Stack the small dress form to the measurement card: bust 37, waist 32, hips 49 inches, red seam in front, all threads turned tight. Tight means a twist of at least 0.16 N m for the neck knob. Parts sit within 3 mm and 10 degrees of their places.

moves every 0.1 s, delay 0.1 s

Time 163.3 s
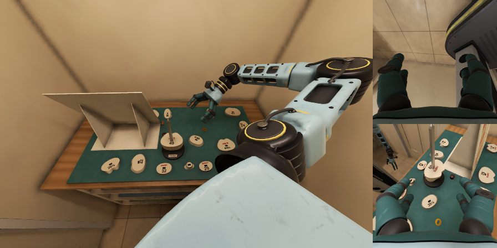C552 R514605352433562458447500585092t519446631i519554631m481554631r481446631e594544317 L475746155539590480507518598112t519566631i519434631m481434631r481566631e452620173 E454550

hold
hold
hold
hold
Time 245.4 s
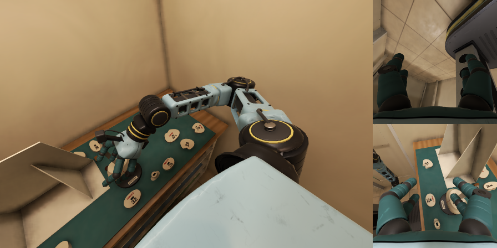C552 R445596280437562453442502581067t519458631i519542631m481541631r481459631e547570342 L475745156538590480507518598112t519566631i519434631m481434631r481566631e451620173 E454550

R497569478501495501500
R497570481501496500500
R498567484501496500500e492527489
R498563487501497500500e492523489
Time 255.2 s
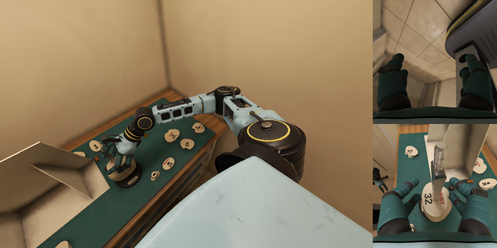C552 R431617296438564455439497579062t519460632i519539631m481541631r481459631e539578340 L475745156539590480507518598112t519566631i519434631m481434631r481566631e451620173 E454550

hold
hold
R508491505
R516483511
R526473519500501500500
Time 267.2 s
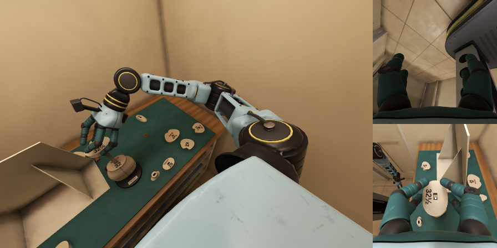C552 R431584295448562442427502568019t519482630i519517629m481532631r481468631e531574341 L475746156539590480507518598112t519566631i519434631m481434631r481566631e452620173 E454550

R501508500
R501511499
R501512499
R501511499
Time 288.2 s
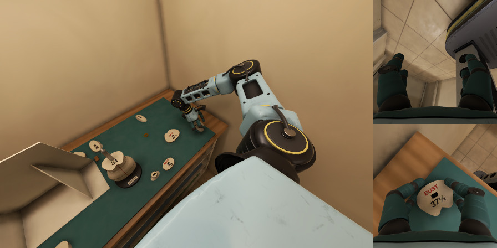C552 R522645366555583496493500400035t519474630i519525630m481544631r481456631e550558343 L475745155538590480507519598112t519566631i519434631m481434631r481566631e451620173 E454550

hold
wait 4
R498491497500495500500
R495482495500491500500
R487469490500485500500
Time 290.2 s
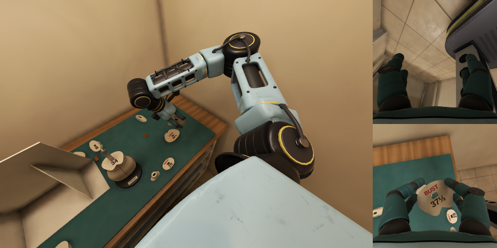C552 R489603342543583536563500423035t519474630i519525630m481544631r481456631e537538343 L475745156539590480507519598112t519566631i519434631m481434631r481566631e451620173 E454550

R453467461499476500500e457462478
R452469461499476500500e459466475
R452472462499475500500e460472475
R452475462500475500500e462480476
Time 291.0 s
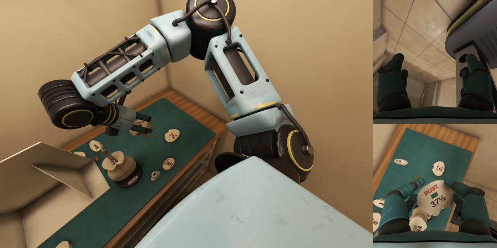C552 R456584317517582554595499470035t519474630i519525630m481544631r481456631e508519326 L475746156539590480507518598112t519566631i519434631m481434631r481566631e451620173 E454550

R457491465499474500500e472498479
R459495466499474501500e474500480
R462499469499475501500
R466503473500476501500
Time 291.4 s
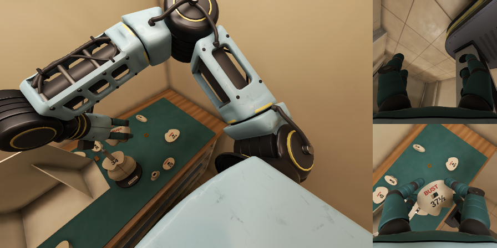C552 R442582306502583556600499498035t519474630i519525630m481544631r481456631e500519320 L475746156539590480507518598112t519566631i519434631m481434631r481566631e452620174 E454550

R472505478500478501500
R481506485500482501500
R489506491499486501500
R495505495499491501500
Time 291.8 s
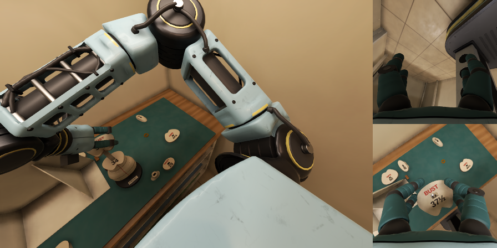C551 R433583300489583555598499521035t519474630i519525630m481544631r481456631e496520318 L475746156539590480507518598112t519566631i519434631m481434631r481566631e452620174 E454550

R499503498
hold
hold
hold
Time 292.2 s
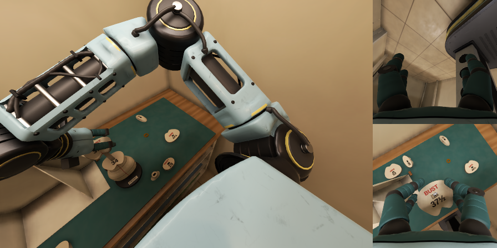C552 R432584299485583554596500527035t519474630i519525630m481544631r481456631e496521318 L475746156539590480507518598112t519566631i519434631m481434631r481566631e452620174 E454550

hold
hold
R503499501
R503499502
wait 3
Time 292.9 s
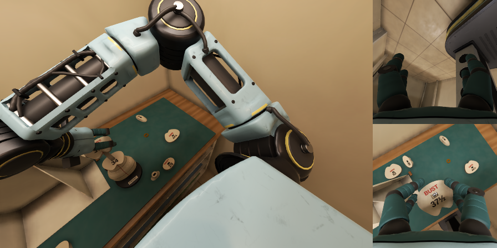C552 R432584299485583554596500527035t519474630i519525630m481544631r481456631e497521318 L475746156539590480507518598112t519566631i519434631m481434631r481566631e452620174 E454550

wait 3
R501500500
R501501500
R501502500
hold
R502502500
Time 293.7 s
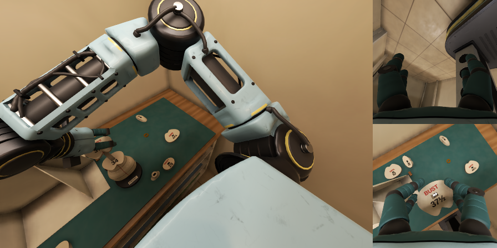C552 R432585299485583554596500527035t519474630i519525630m481544631r481456631e496521318 L475746156539590480507518598112t519566631i519434631m481434631r481566631e452620174 E454550

R502503499
R502506499
R502509499
R502511500
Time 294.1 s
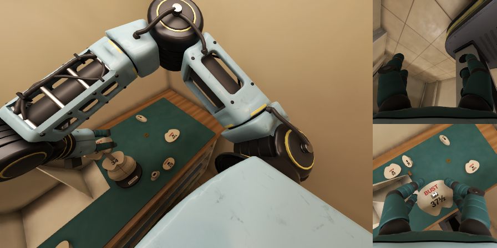C552 R432586299485583554596500527035t519474630i519525630m481544631r481456631e496521318 L475746156539590480507518598112t519566631i519434631m481434631r481566631e452620174 E454550

R501512500
R501512500
R501512500
R502517500e496504498
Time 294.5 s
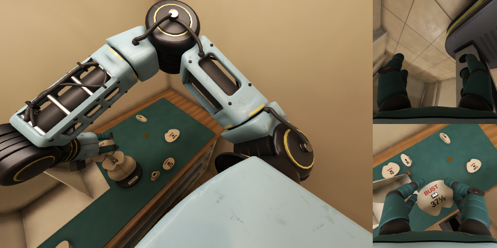C552 R432591299485583554596500527035t519474630i519525630m481544631r481456631e495524319 L475746156539590480507518598112t519566631i519434631m481434631r481566631e452620174 E454550

R502524500
R502532500
R502537500
R501534500
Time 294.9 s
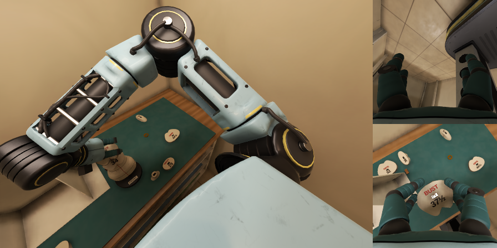C551 R432598299485583554596500527035t519474630i519525630m481544631r481456631e493525318 L475746156539590480507518598112t519566631i519434631m481434631r481566631e451620173 E454550

R502528500m500488500r500512500
Rt500494501i500506501m500493500r500507500
Rt500482502i500519502m500502501r500497501
Rt500475501i500527501m500509500r500491500
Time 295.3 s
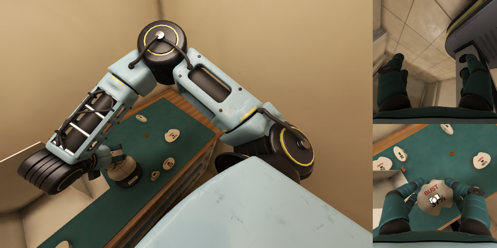C552 R432607299485583554596500527041t519470631i519528631m481544631r481456631e491530318 L475745156539590480507518598112t519566631i519434631m481434631r481566631e451620173 E454550

Rt500480500i500523500m500509500r500490500
R501499500t500489499
Ri500506499r500497500
hold
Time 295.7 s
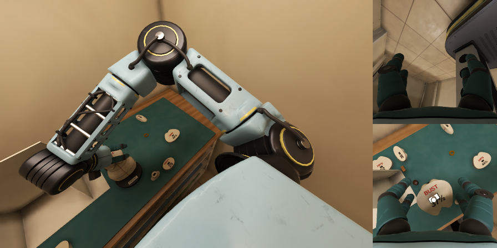C552 R432607299485583554596500527089t519447632i519552632m481553631r481447631e491530318 L475745156539590480507518598112t519566631i519434631m481434631r481566631e451620173 E454550

hold
R503491494t500495500i500505500m500505500r500495500
R505482489
R507470481
R508462476r500499500
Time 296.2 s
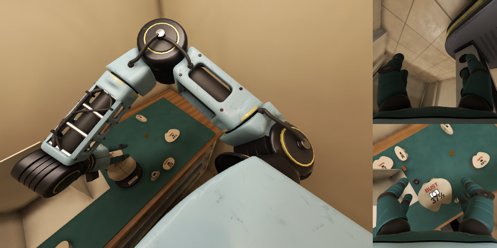C552 R433602296485583554596500527100t519442631i519558631m481558631r481442631e491528317 L475745156539590480507518598112t519566631i519434631m481434631r481566631e451620173 E454550

R509455473e502478487
R509452473
R507452478
R506455484
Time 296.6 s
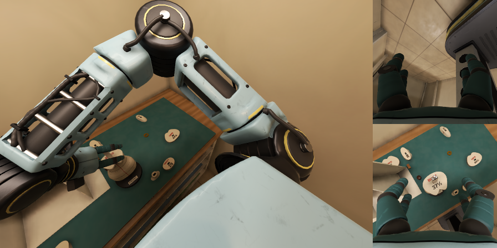C551 R435588288485583554596500527100t519442631i519558631m481558631r481442631e492521314 L475746156539590480507518598112t519566631i519434631m481434631r481566631e452620173 E454550

R505462489
R504471491
R503482494
hold
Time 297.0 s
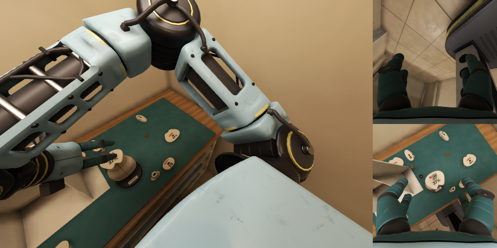C552 R436577285485583554596500527100t519442631i519558631m481558631r481442631e494517312 L475746156539590480507518598112t519566631i519434631m481434631r481566631e452620173 E454550

hold
hold
hold
B500501503
R502499500 B501502514
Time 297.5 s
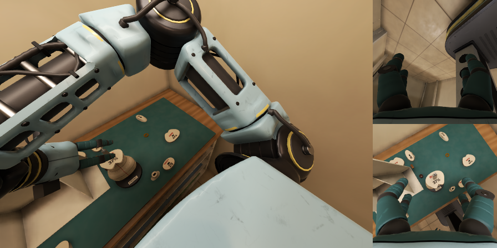C552 R436577284485583554596500527100t519442631i519558631m481558631r481442631e494517312 L475746156539590480507518598112t519566631i519434631m481434631r481566631e452620173 E454550

B502505528
B503508543
B503511556
B503512566
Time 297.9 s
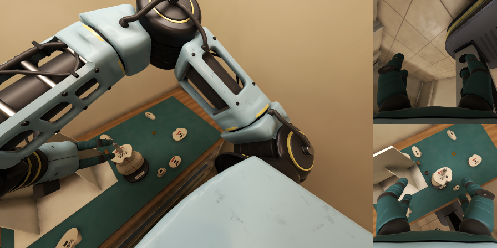C552 R436576284485583554596500527100t519442631i519558631m481558631r481442631e495517312 L475745155538590480507519598112t519566631i519434631m481434631r481566631e451620174 E454550

B504513572
B504514575
B504514576
B504513572
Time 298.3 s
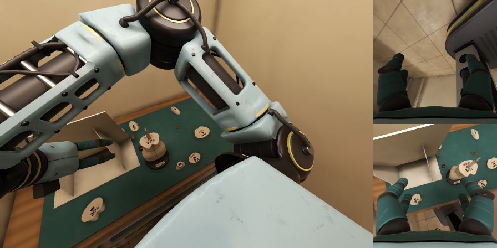C552 R436576284485583554596500527100t519442631i519558631m481558631r481442631e494517312 L475746156539590480507518598112t519566631i519434631m481434631r481566631e452620173 E454550

B503512565
B503511555
B502508544
B502505530
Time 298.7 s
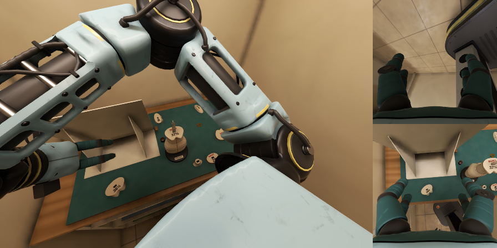C551 R437576284485583554596500527100t519442631i519558631m481558631r481442631e494517312 L476746156539590480507518598112t519566631i519434631m481434631r481566631e452620174 E454550

B501502514
hold
hold
hold
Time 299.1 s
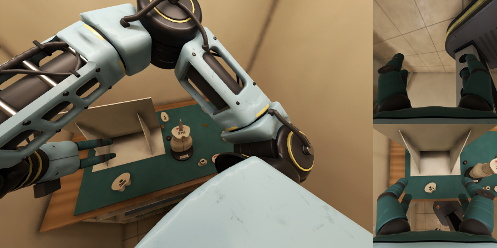C552 R436576284485583554596500527100t519442631i519558631m481558631r481442631e494517312 L475746156539590480507518598112t519566631i519434631m481434631r481566631e452620173 E454550

hold
hold
hold
hold
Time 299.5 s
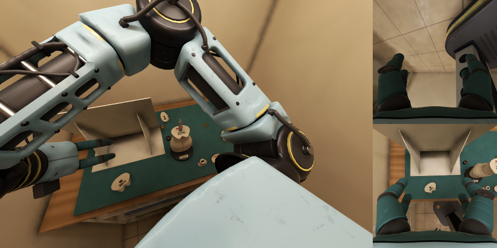C551 R436576284485583554596500527100t519442631i519558631m481558631r481442631e494517312 L475746156539590480507518598112t519566631i519434631m481434631r481566631e452620174 E454550

R501505501500505500500
R500511502499510500500
R499517503499516500500
R499521503499520500500
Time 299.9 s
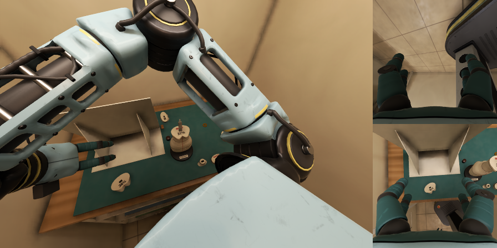C551 R436579285490583554598500518100t519442631i519558631m481558631r481442631e491519311 L475746156539590480507518598112t519566631i519434631m481434631r481566631e452620173 E454550

R499522504499523500500
R499522504498524500500
R499522504498525501500
R499521503498525501500
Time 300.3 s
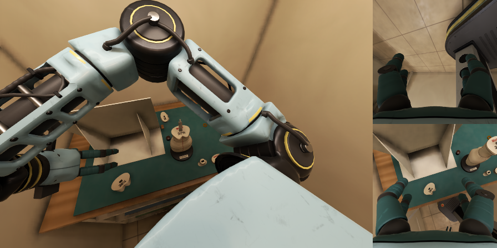C551 R435587286505584553600499492100t519442631i519558631m481558631r481442631e487524308 L475746156539590480507518598112t519566631i519434631m481434631r481566631e452620173 E454550

R499521503499525501500e488514492
R499520503499525501500e489514493
R500520503499525501500e490514494
R500519503498526501500e491516496
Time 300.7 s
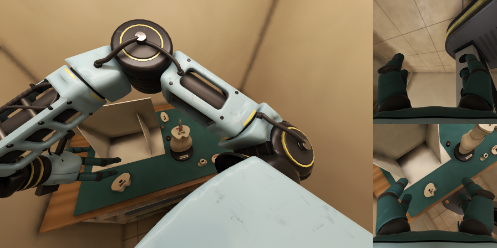C551 R435593287517585550595500468100t519442631i519558631m481558631r481442631e484527307 L475746156539590480507518598112t519566631i519434631m481434631r481566631e452620174 E454550

R500519502498526501500e491517496
R499519502498525501500e492517497
R499519502499525501500
R499518502499525502500
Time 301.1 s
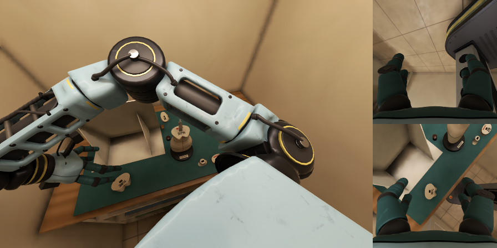C551 R435600287531586540580499439100t519442631i519558631m481558631r481442631e481534305 L475746156539590480507518598112t519566631i519434631m481434631r481566631e452620174 E454550

R499519502499525502500
R500518501499525502500
R500518501499525502500
R499518501499526502500
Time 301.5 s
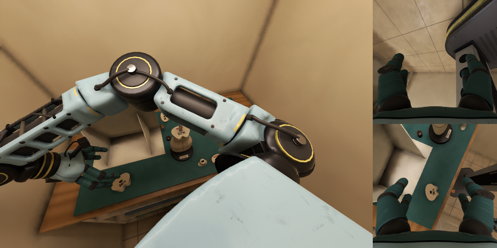C552 R434605288539587531562500422100t519442631i519558631m481558631r481442631e479539305 L475746156539590480507518598112t519566631i519434631m481434631r481566631e452620174 E454550

R499519501499526502500e497514500
R499519501499526502500
R499518501499525502500
R499518501499525502500
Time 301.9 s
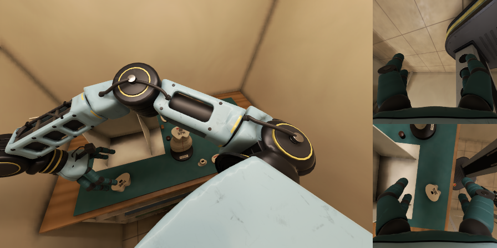C552 R433611287544588518537500407100t519442631i519558631m481558631r481442631e478543305 L475746156539590480507518598112t519566631i519434631m481434631r481566631e452620173 E454550

R499518501500525502500
R499519501500525502500
R499519500500526502500
R499519500500526502500
